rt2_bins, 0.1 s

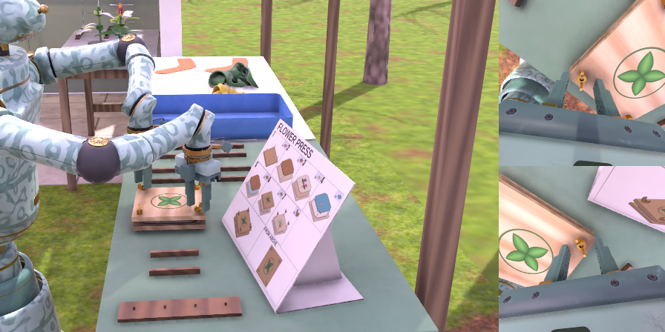R 586 -168 66, 0 0 -100, 71 -70 0, 40. L 443 -22 69, 0 0 -100, 52 -86 0, 40. Base. Camera 562 -1607 735, 10 93 -37, 100 -10 2

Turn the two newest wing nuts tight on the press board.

0 128 128 128 128 128 128 163 128 128 128 128 128 128 163 128 128 128
